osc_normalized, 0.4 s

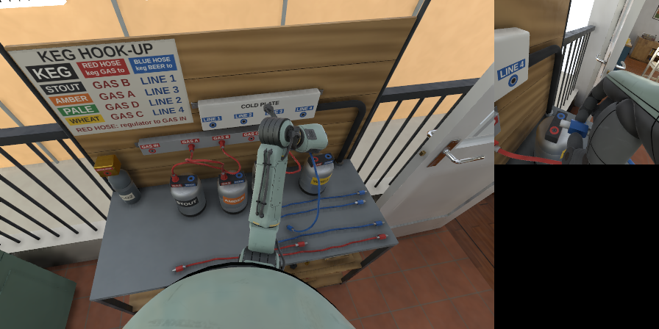R 648 -248 367, 39 -8 -92, 13 -98 14, 6, tips 22 37 129, 25 70 129, 8 54 76, -14 51 68. Base. Camera 106 -7 953, 63 -5 -78, -9 -100 0

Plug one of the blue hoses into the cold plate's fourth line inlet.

[0.388, -0.222, -0.042, 0.185, 0.024, -0.141, 1.00, 0.000, 0.000, 0.000, 0.000, 0.000, 0.000, 0.000, 0.000, 0.000, 0.000, 0.000, 0.000, 0.000, 0.000, 0.000]
